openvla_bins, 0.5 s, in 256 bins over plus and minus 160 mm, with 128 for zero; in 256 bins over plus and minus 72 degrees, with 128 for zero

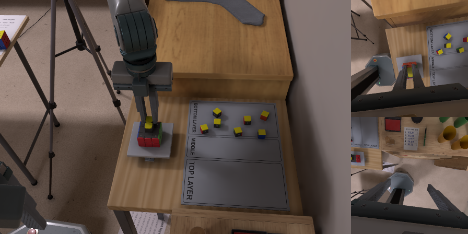R -191 186 386, 5 64 77, -17 76 -62, 128. L -65 0 852, 4 64 77, 100 4 -9, 17. Base. Camera 1603, -5 -64 -77

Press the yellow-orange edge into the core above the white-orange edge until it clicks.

128 128 128 128 128 128 255 128 132 132 128 128 128 0 128 128 128
